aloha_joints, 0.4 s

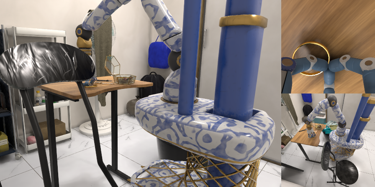R joints -38 25 -12 105 7 51 9, 451 207 693, -1 0 -100, 97 23 -1, 1, tips 0 -9 132, 8 5 132, -5 5 131. Torso joints 273. Base. Camera -406 757 875, 66 -72 -21, -74 -68 2
[-0.655, 0.435, -0.209, 1.841, 0.114, 0.884, 0.162, 0.01, 0.000, -0.009, 0.132, 0.008, 0.005, 0.132, -0.005, 0.005, 0.131, 0.273, 0.000, 0.000, 0.000]

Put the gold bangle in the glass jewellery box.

[-0.613, 0.306, -0.232, 1.859, 0.083, 0.992, 0.115, 0.00, 0.000, -0.001, 0.126, -0.002, -0.003, 0.123, 0.001, -0.003, 0.125, 0.273, 0.000, 0.000, 0.000]
